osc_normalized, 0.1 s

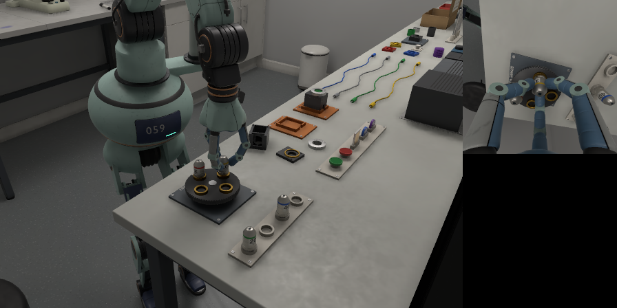R 459 1 74, 0 -1 -100, 99 12 0, 19, tips 0 -18 145, 16 9 145, -14 8 145. Base. Camera 1077 -341 529, -73 43 -53, 50 86 0

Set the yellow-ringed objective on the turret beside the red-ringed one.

[0.001, -0.004, 0.000, 0.004, -0.004, -0.300, 0.95, 0.000, 0.000, 0.000, 0.000, 0.000, 0.000, 0.000, 0.000, 0.000, 0.000, 0.000, 0.000]
